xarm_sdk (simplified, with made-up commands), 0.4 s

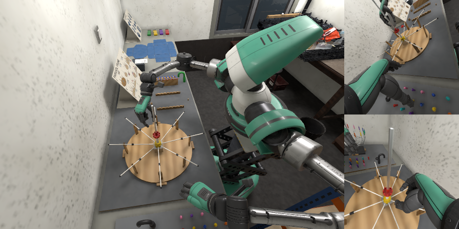R 541 -27 206, -26 31 -91, 74 68 2, 17, tips 15 24 124, 15 69 126, 6 44 74, -10 41 66, -22 39 59. L 379 350 176, 0 1 -100, -57 82 1, 96, tips 15 12 123, 21 -106 124, 4 -106 125, -12 -107 122, -28 -104 102. Base. Camera 494 516 826, -8 -68 -73, -99 14 -2
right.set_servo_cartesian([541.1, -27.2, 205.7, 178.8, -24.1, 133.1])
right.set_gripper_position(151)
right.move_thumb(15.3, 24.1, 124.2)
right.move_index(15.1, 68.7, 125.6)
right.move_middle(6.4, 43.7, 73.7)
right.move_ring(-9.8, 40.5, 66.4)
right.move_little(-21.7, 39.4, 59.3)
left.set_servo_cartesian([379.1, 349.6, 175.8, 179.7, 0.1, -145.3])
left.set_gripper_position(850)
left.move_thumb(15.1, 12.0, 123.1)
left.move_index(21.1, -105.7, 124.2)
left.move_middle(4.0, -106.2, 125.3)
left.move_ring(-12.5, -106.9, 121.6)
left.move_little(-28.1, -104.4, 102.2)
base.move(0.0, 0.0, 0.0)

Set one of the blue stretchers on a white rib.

right.set_servo_cartesian([533.4, -140.8, 214.8, 180.4, -14.3, 125.1])
right.set_gripper_position(44)
right.move_thumb(14.9, 32.4, 124.2)
right.move_index(15.1, 60.0, 125.7)
right.move_middle(6.3, 43.9, 73.5)
right.move_ring(-9.8, 40.6, 66.5)
right.move_little(-21.2, 38.6, 58.5)
left.set_servo_cartesian([378.8, 349.2, 176.6, 179.7, 0.2, -145.3])
